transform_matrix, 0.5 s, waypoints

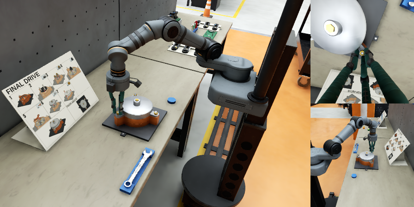R 521 386 95, 0 0 -100, -86 50 0, 20. Base. Camera 63 1203 818, 26 -77 -58, -92 -37 8
matrix: -0.503 -0.864 0.001 0.521 -0.864 0.503 0.000 0.386 -0.001 -0.001 -1.000 0.095; gripper: 0.020
base: 0.000 0.000 0.000

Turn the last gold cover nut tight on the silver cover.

matrix: 0.338 -0.941 0.000 0.521 -0.941 -0.338 0.004 0.386 -0.003 -0.001 -1.000 0.101; gripper: 0.014
